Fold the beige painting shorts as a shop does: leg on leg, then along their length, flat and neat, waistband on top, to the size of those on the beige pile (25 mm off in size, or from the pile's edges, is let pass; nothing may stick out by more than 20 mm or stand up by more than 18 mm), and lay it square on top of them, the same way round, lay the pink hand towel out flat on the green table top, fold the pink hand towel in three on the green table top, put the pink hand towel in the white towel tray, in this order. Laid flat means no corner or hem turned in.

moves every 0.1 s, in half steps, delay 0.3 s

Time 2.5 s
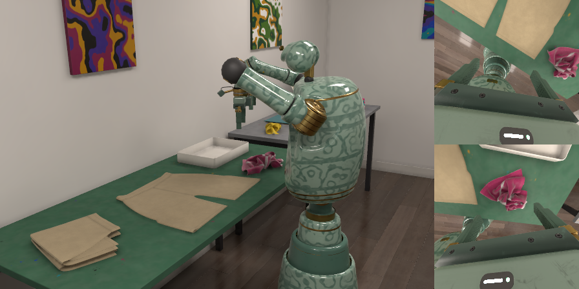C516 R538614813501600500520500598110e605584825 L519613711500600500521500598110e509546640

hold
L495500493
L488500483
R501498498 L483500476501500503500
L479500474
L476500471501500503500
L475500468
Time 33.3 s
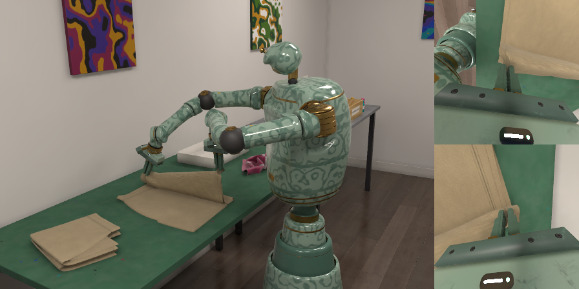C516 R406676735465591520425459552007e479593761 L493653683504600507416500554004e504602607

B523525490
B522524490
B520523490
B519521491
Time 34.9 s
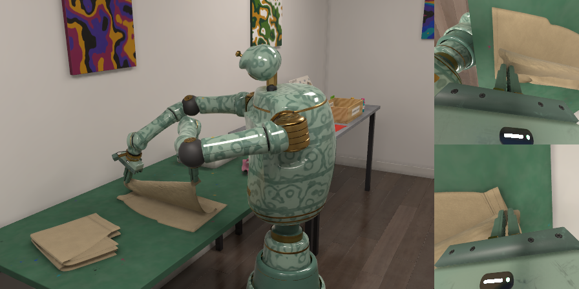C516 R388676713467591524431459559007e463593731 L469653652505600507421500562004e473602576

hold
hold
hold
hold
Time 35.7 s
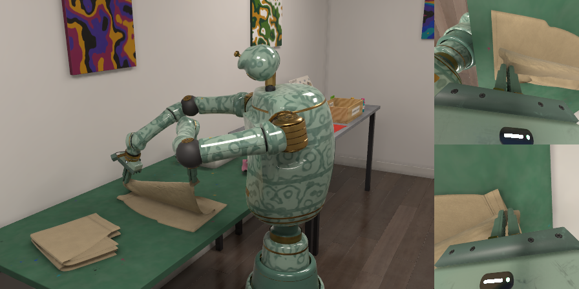C516 R387676712467591524431459560007e463593730 L468653651505600507422500562004e471602575

R506490505507502495500 L505484507509498495500
R508488506509502495500 L506482510510500494500
R508486506509502495500 L508480511511500492500
R507486508510504494500 L508480511511498492500
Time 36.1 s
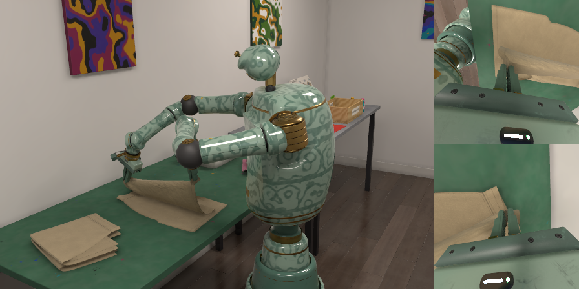C516 R388674713470591527430459559007e462593729 L468651652508599510421500562004e471602574

R506486510511504492500 L508480511513498491500
R509486509511504492500 L511478514514498489500
R511484510513504491500 L510474516514498489500
R510482511514504489500 L511474519517498488500
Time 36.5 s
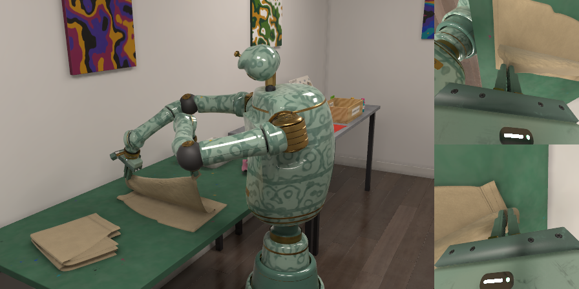C516 R390672714474590534430458558007e461591727 L470647654513597518421499561004e472604573

R510482511514504489500 L513474519518498486500
R512482512516504490500 L513474519518498486500
R513482515519504489500 L515474520519498487500
R513484515519504489500 L516476523522498486500
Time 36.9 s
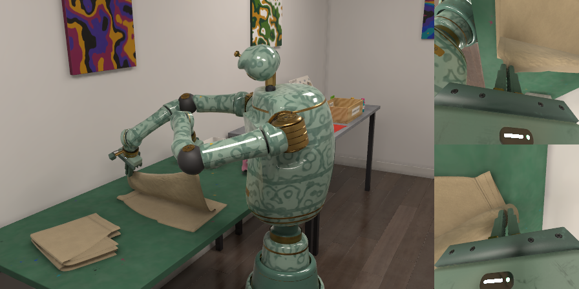C516 R391668717482589543428458556007e460590724 L472642658521593530420499559004e473607571

R513486515518506486500 L516478523523498484500
R513488515518508486500 L516480523523498484500
R513490515519508487500e493520472 L517484524521498484500e517546506
R513490515519508487500 L517490526522498482500
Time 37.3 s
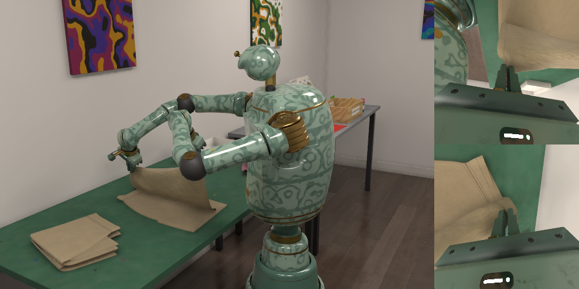C516 R394665720491583554426457553007e458589719 L475636662530585543419499558004e474612571

R513490515519508489500 L517492526523498484500
R513490515519508489500 L517492524525498485500
R512490517519508489500 L517494524523498484500
R513492515519508489500 L517496524522498486500
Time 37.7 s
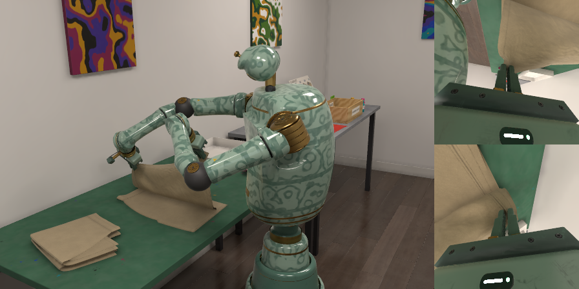C516 R397663723503575566425458551007e457593713 L478633668540572557418500557004e477622572

R511492514519508489500 L516494523521498488500
R509492513516508490500 L516494521519498487500
R509492513515506492500 L515494520519500487500
R506494510512504493500e512552437 L513494519519500489500
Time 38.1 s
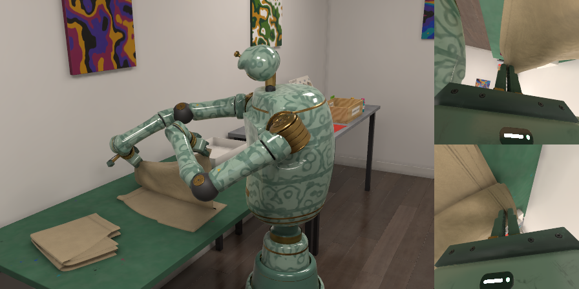C516 R399661727513565575425457550007e456598705 L481632673546555569417500555004e482631574

R508496506507504495500e518554426 L514496518516498490500
R513498506506504496500 L513496515515498492500
R505494503505500498500 L511496514515500492500
R503496504 L511496514512500493500
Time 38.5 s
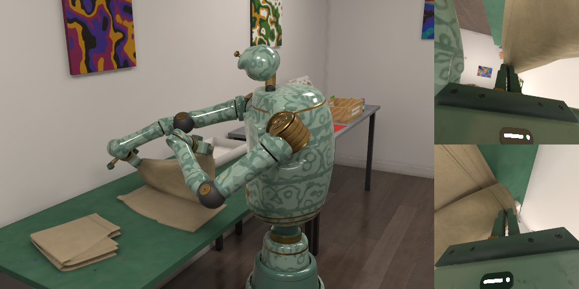C516 R400659729521555581424457549007e457607694 L484630678550540577416500555004e488638577

R504498502503500499500 L509496513510500494500
R504496500504500500500 L509496509510500494500
R504496502503500499500 L509498509510498494500
R505496503503502499500e497494510 L506498510510498494500
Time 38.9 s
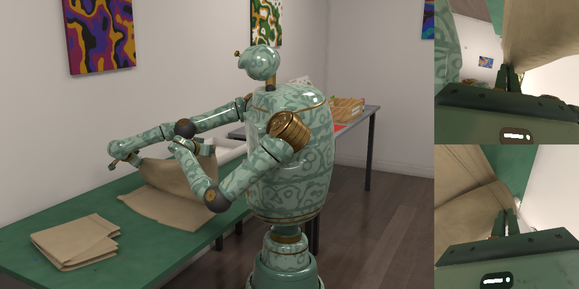C516 R402659730524552582424458549007e459610689 L486630681552528581416500554004e492643579

R505496504503502499500 L507498508509500495500
L505498504
hold
hold
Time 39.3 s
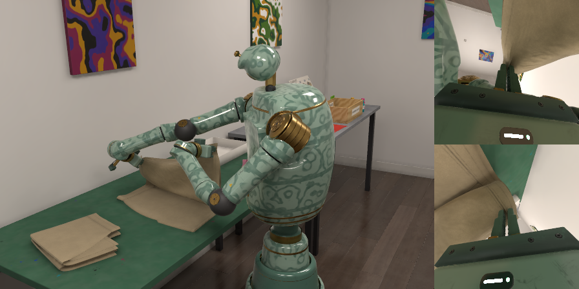C516 R403658731525550583424457549007e459611689 L487629683552520583415500553004e496647581

L502498501
hold
hold
L503498499
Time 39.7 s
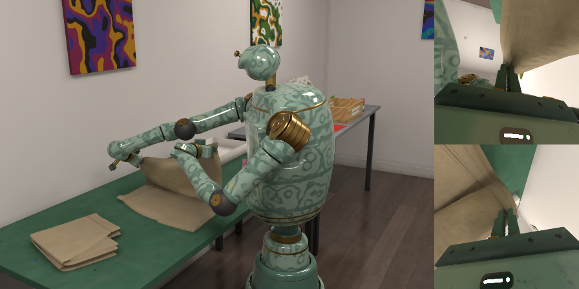C516 R403658731525550583424457548007e459611690 L488629684552517583415500553004e496647582

hold
hold
hold
hold
hold
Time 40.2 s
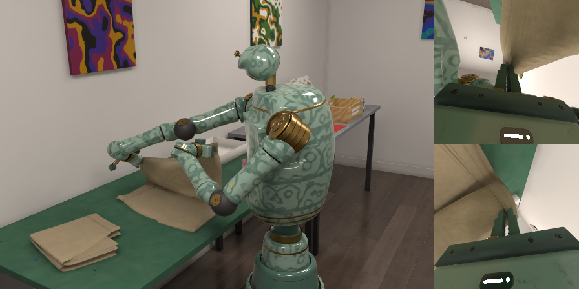C516 R403658731525550583424457548007e459611690 L488629684552518583415500553004e496647582

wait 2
R499502497e500494513 L500506496
R498506495499498502500e494490526 L498512490
R497506496498498504500e497492525 L496514489498500499500
R497504496498498504500e499496515 L496514489497500501500
R498508495498498504500e500500509 L497518488
R496508494498498504500e502500505 L495518487497500501500
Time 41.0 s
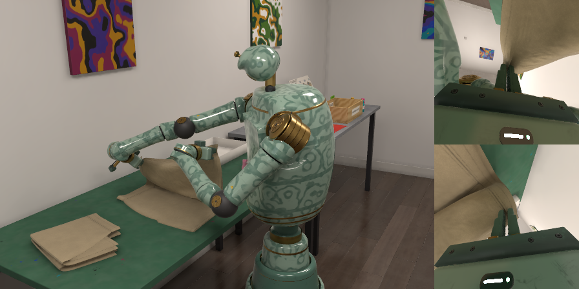C516 R402659730524550583424457548007e458610692 L487631683552518583415500553004e497648581

R496510494498496504500e499500506 L494518486497500501500
R496510494500496504500e501500507 L494520484498500504500
R496510494497496505500e497500507 L493524481498500504500
R495512491497496505500e500500504 L492524480497500501500
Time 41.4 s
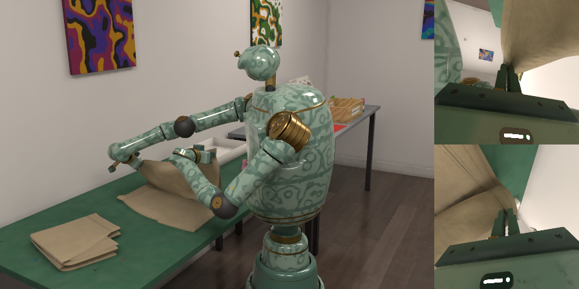C516 R402661729521552583424455547007e458609695 L486635680552520583415501553004e497648578

R495512491497496505500e500502504 L492526480497500501500
R495514491497496505500e497502505 L491530478496500503500
R494514490497496505500 L490530475496500503500
R493516488497496507500 L489532472496500503500
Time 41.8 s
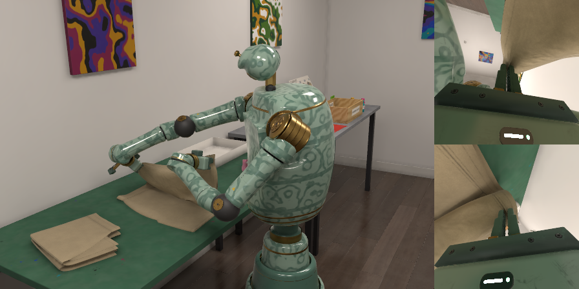C516 R400664728516554583424453546007e458609696 L484640676551522583415500553004e498648575

R493516488497496507500 L489534472495500502500
R493516488497494507500 L487536472495500502500
R494518486497494507500 L486536469496500503500e506504483
R492516485497494507500 L487536467496500503500
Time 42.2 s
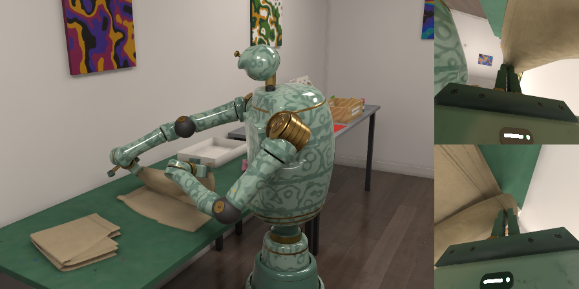C516 R399668725511556582425450545007e458610697 L481648670551525582415500552004e499649570

R492518485496494509500 L487536467495500502500
R492518485496494509500 L485536466494500504500
R492516485497494507500 L485538466494500504500
R492516480495494506500 L485538466494500504500
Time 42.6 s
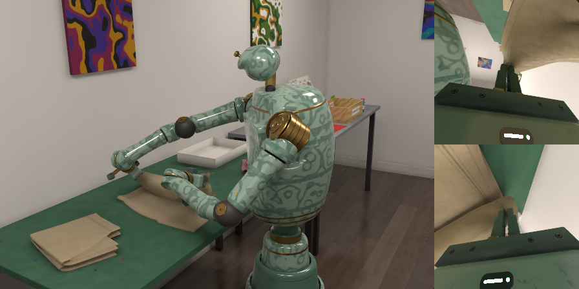C516 R397672722504559581426448543007e458610697 L478656663550528582415500552004e500649566

R492516480494494508500 L484536464493500505500
R491516482494494508500 L484536464491500505500
R492514485497494507500 L485536466491500505500
R493516483495494506500 L487534467493502505500
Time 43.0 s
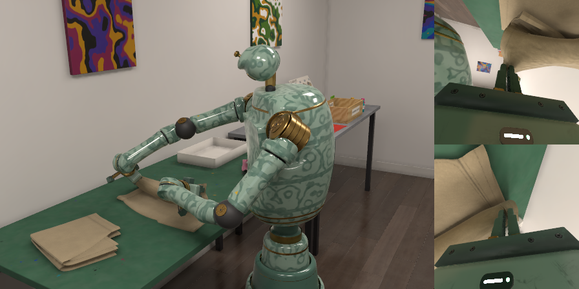C516 R395676718498562578428445541007e458611697 L475665656549533580415501552004e500648561

R493514483495494506500 L487530467493500505500
R493512483496496505500 L486528469493500505500
R494512484497496505500 L488528470493500505500
R494512486497496507500 L487526472492500503500
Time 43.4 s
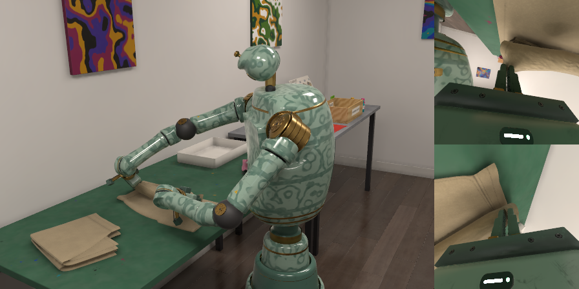C516 R393680714491565576429443540007e459612697 L471672648548540578415500552004e499647557

R494510486496496505500 L488522474494500504500
R495508487496496505500 L492520476494502504500
R495506487497496505500 L493520477495502502500
R495506491498496504500 L492518479495500502500
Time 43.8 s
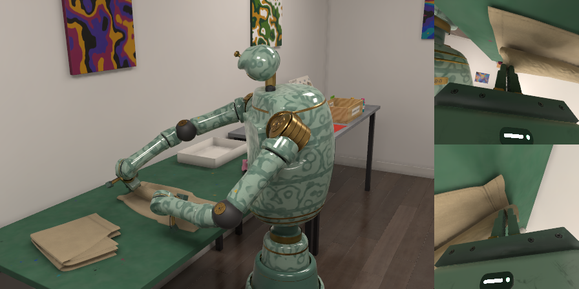C516 R391682711486566574430441540007e459613696 L468679642546546576414501552004e499645555

R495506491498496504500 L492516480496500503500
R495506491498498504500 L492514480496500503500
R497506492498498504500 L494512484496500503500
R497504492496496503500 L494512484496500503500
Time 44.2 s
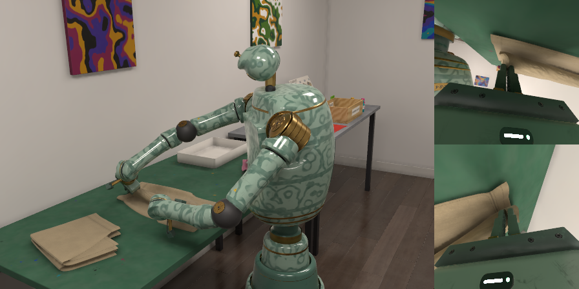C516 R390684708482567572430440539007e459614695 L466683637546549574415501552004e498644553

R496504494 L496512485496500503500
R495504496498498504500 L496510485
L498506490497502501500
R500498500
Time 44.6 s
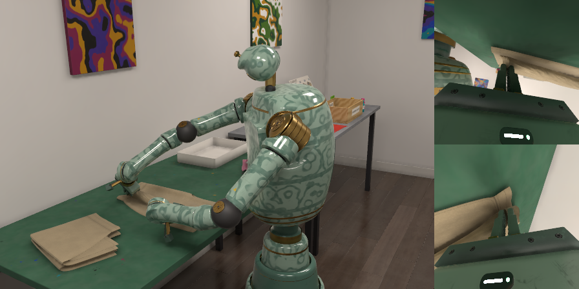C516 R390686706479569570431439539007e459614695 L464686634544552573414500552004e498643552

hold
hold
hold
hold
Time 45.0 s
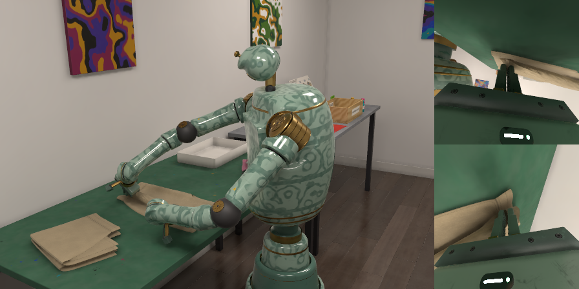C516 R389686705478569569431439539007e460615694 L463687632544553572415500552004e497643552

R501500503 L504506502
R501500503503500499500 L504512506
R501502503 L506514512498498499500
R503502504502502501500 L507512517
R503502504502502501500 L510510520
R503502504503502499500 L513508524
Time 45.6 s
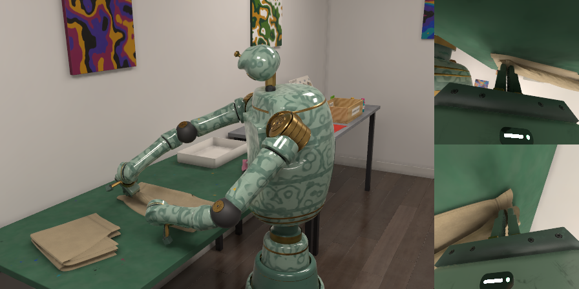C516 R389686706478568570431439539007e460615694 L463688633544553572415500552004e497643552

R504500502 L515508525e508514515
R504500502 L515508525499500502500
R503500504501502498500 L514506522
L512506517
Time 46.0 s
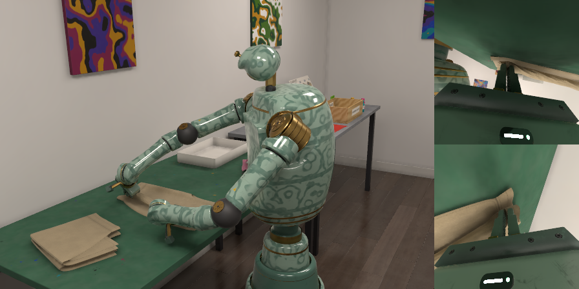C516 R390687706479567571432438539007e460616692 L465689637544553573414501551004e498644554

L509508509
L506508505
hold
hold
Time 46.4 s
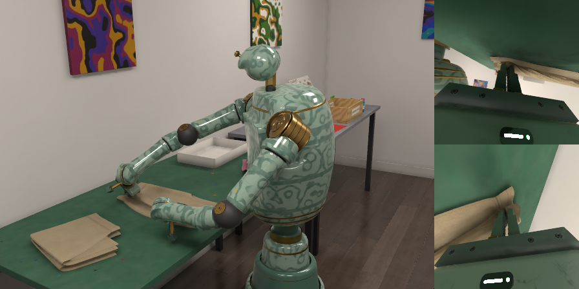C516 R390687706481567572431439539007e461617691 L467689641544553573414500551004e499646556

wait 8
L501506498
L499506493
L498508486
L494506480
